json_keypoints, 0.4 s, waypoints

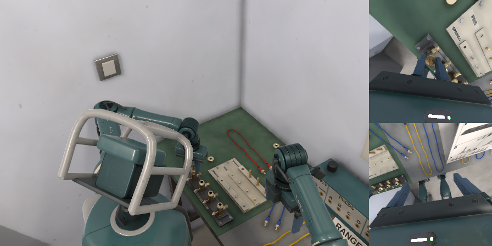R 413 -51 267, 0 0 -100, 0 -100 0, 110. L 323 369 77, 1 0 -100, 66 -75 0, 25. Base. Camera -5 -517 1096, 26 73 -64, 92 -39 -8
{"right": {"points": [413.2, -51.0, 387.3, 413.3, 14.1, 267.4, 413.2, -115.9, 267.3]}, "left": {"points": [322.2, 368.5, 197.4, 338.2, 352.0, 77.5, 308.5, 385.5, 77.3]}, "base": [0.0, 0.0, 0.000]}

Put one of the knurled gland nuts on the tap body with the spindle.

{"right": {"points": [413.2, -51.1, 387.3, 413.3, 14.0, 267.3, 413.2, -116.0, 267.2]}, "left": {"points": [321.0, 368.2, 197.4, 321.4, 351.7, 77.3, 325.2, 385.8, 77.5]}}
